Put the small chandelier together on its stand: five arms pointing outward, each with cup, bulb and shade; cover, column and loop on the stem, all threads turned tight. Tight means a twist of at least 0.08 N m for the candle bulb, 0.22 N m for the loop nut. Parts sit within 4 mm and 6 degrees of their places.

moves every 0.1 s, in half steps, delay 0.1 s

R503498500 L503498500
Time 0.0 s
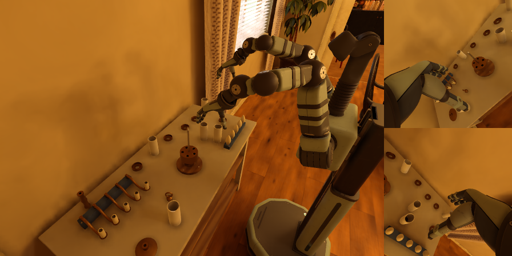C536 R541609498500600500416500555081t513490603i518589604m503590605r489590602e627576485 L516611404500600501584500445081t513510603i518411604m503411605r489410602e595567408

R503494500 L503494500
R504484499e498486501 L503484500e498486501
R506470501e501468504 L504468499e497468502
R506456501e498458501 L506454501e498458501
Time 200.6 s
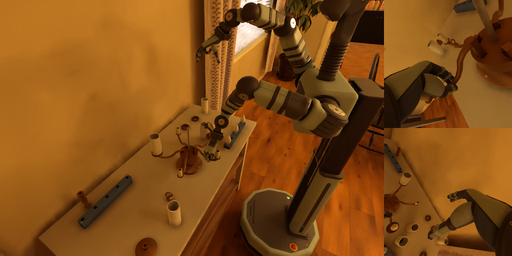C536 R516579484500600500404500527081t513489603i520589604m505590605r491534555e601546497 L516687434500600500553500585007t513471604i520452605m506452605r492464547e552587427

L500502503
L500502503
L501502502
L501502502
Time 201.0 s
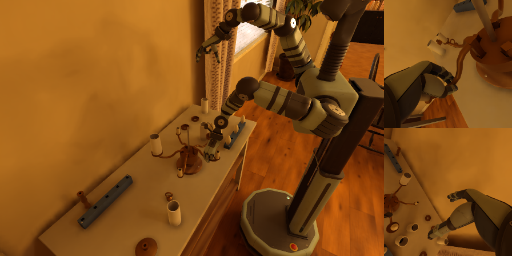C536 R516579484500600500404500527081t513489603i520589604m505590605r491534555e601546497 L516688434500600500553500585007t513471604i520452605m506452605r492464547e552588427

L503502500
L502502499
hold
hold
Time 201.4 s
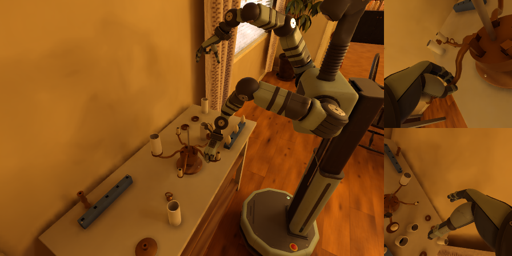C536 R516579484500600500404500527081t513489603i520589604m505590605r491534555e601547497 L516689434500600500553500585007t513471604i520452605m506452605r492464547e551588427

L501498502
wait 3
L501498502501498502500
L501500504501496502500
L501500504500496500500
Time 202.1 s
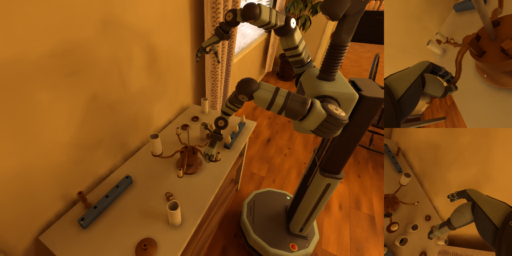C536 R516579484500600500404500527081t513489603i520589604m505590605r491534555e601547497 L516689434500600500552500585007t512472604i520452605m506452605r492464547e551589427

L502500503
L503500500
L502502499
hold
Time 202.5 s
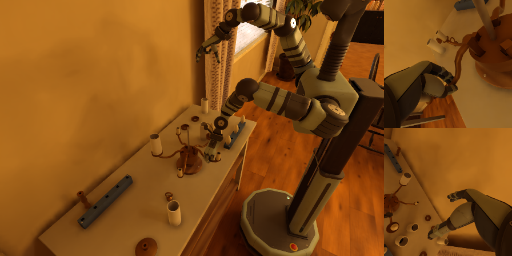C536 R516579484500600500404500527081t513489603i520589604m505590605r491534555e601547497 L516690434500600500551500586007t512471604i520452605m506452605r492464547e551589428

L500500500
L501500502i500505498
hold
hold
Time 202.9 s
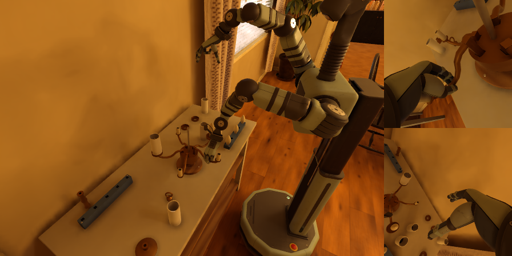C536 R516579484500600500404500527081t513489603i520589604m505590605r491534555e601547497 L516691434500600500551500586007t512472604i520452605m506452605r492464547e551590428

hold
hold
L501494502500498500500
L500490503
hold
